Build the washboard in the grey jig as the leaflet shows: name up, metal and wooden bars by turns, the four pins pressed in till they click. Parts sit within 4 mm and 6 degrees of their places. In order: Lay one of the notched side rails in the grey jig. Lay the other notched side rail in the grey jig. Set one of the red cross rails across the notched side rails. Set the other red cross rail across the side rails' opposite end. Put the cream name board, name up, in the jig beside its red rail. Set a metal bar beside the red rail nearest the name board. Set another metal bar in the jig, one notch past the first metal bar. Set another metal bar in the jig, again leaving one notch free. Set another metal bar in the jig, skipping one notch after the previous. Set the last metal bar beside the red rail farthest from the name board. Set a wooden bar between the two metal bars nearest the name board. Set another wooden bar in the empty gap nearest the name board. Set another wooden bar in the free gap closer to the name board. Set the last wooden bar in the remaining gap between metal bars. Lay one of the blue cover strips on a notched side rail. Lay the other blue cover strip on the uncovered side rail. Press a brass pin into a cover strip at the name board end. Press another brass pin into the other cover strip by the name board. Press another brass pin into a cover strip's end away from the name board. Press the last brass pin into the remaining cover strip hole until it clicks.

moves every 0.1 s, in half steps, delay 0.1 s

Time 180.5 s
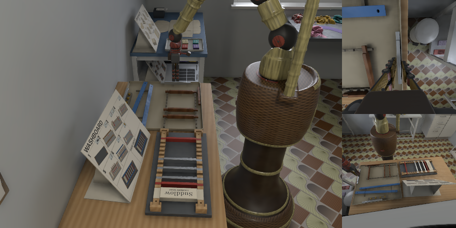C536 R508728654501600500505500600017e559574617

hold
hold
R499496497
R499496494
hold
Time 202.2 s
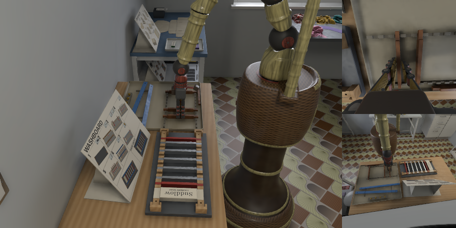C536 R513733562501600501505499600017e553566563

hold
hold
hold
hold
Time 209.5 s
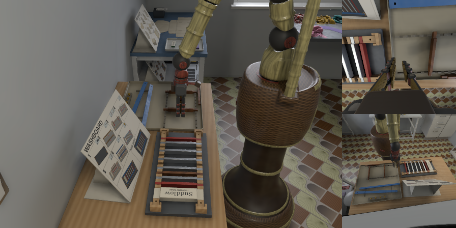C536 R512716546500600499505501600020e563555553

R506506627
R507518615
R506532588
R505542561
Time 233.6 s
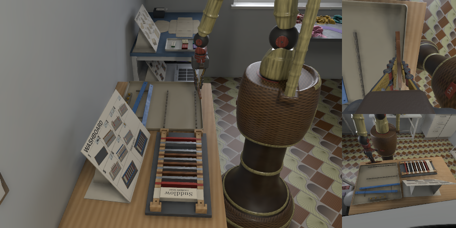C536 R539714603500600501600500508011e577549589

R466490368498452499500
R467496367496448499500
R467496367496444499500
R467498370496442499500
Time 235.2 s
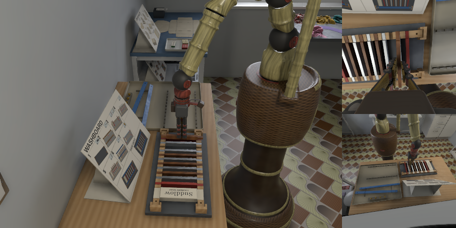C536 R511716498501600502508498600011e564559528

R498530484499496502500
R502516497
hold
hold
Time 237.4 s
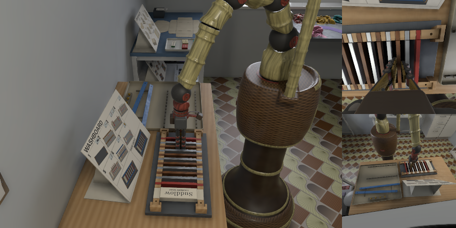C536 R510728494501600500506500600014e559569523

hold
hold
hold
R502476501
R497454508500502500518
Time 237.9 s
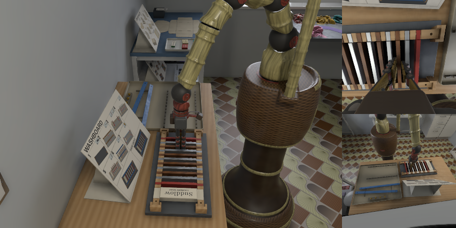C536 R510727494501600500506500600014e559569523

R481444528500510500500
R465452556500520500500
R445466579500532500500
R432482594500544500500
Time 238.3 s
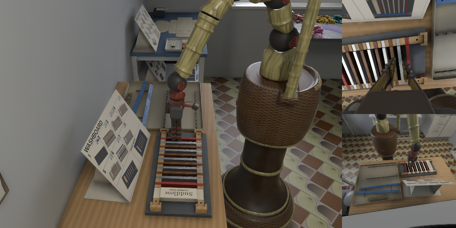C536 R505717502500600500517500599024e560563529

R428492603501554498500
R428496603503560499500
R430494600502564501500
R433496597502564501500
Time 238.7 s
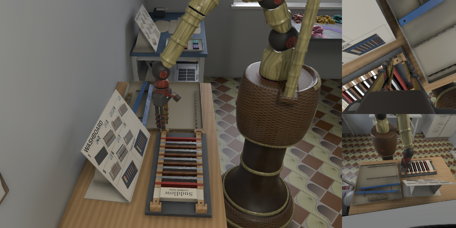C536 R488716523501600500554500584032e553564541

R435496596502564501500
R435496594502566501500
R434496595502566501500
R430496597503564502500
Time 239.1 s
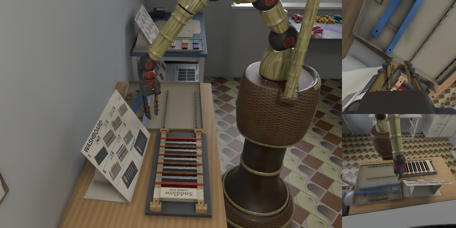C536 R474716543502600499587499548032e546569553

R429498602503562502500
R428500603502560501500
R431510598502552501500
R438524589502542501500
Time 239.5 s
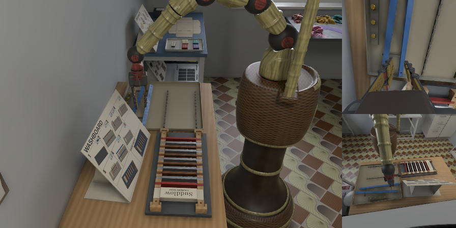C536 R458717565502600500600498505032e538576564

R457540565501528503500
R472548542501516503500
R488544518
R498532506
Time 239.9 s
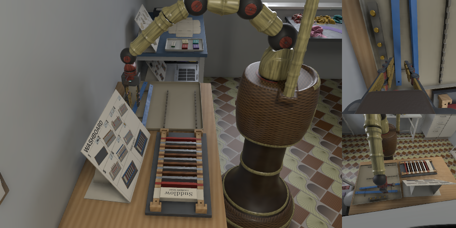C536 R448726577502600499599498486032e531589572

R503516499
hold
hold
hold
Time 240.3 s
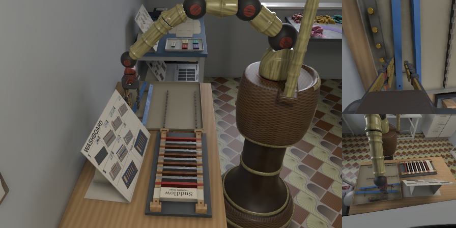C536 R448730578501600500599499487032e530593572

R503504502
R502510504
R503512502500502500500
R502510501
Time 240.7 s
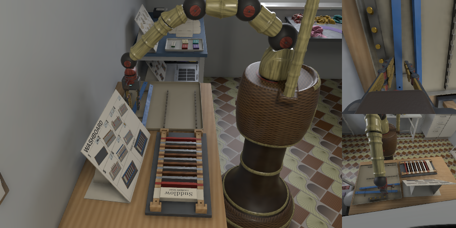C536 R448732578501600500599499487032e529594573

R502506501
R502502501
hold
R504496501499500502479
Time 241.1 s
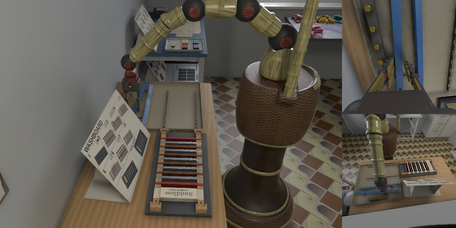C536 R448734578501600500599499486032e529596573

hold
hold
R502496501
hold
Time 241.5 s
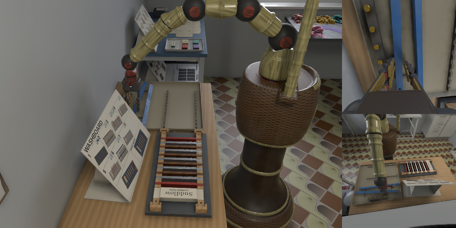C536 R448733578500600500599499486026e529595573

hold
hold
hold
hold
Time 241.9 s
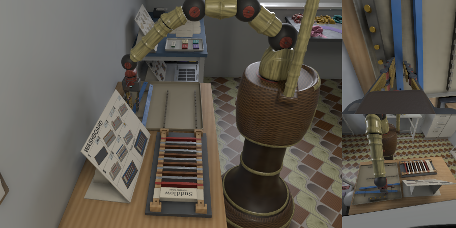C536 R448733578501600500599499486023e529595573

hold
R503474502
R507452500
R523434491
R549432477
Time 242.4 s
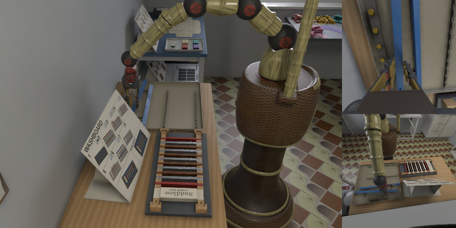C536 R449727578500600499599500486023e530591573

R576438462501498498500
R598452450
R611468439
R611476432499498497500
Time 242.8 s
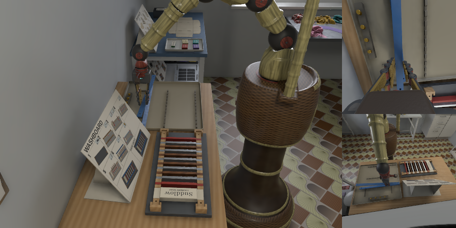C536 R466716569500600500599500487023e540574568

R611486425
R607492420499498497500
R598496412
R589496403498498499500
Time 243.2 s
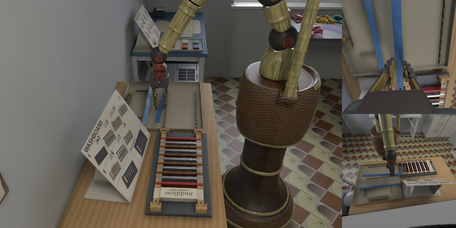C536 R489714553500600500599500488023e552562560

R575498392498496499500
R560498382
R536498375
R514498372498498499500
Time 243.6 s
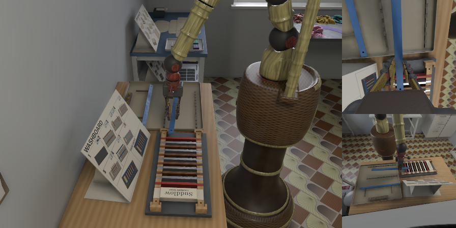C536 R503714529500600501599500490023e560557547

R490496371498496499500
R475496372
R461496375498498499500
R454496378497498501500
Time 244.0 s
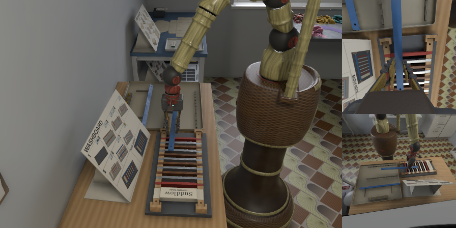C536 R501714502501600501600499491023e560561532

R450496377497498501500
R449496379
R454496378499498502500
R462496378
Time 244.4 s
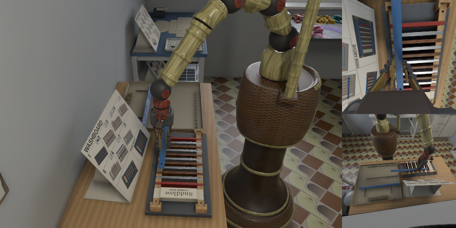C536 R490714476502600501600498493023e555571519

R475498380498498503500
R488504388
R499514408
R508524431497498501500
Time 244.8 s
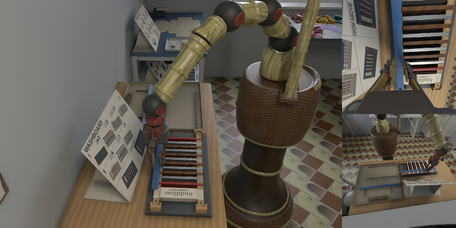C536 R485715451501600501600499494023e553583506

R510528461
R506524484
R502512497
hold
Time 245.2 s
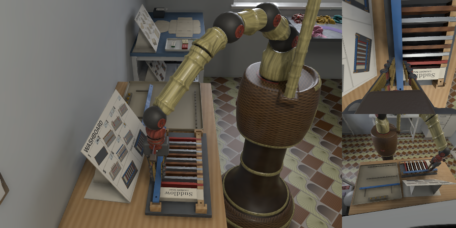C536 R486721443501600500600499495023e553591500

hold
hold
hold
R501498503
R499500504499502502500
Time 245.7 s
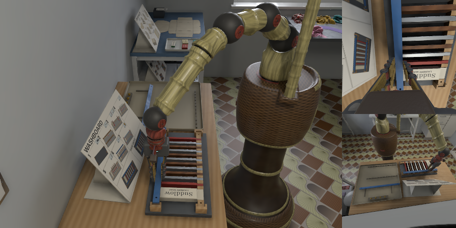C536 R486722443501600500600499495023e553592500

R501504506496502502500
R504506505
R503506507
R503504509
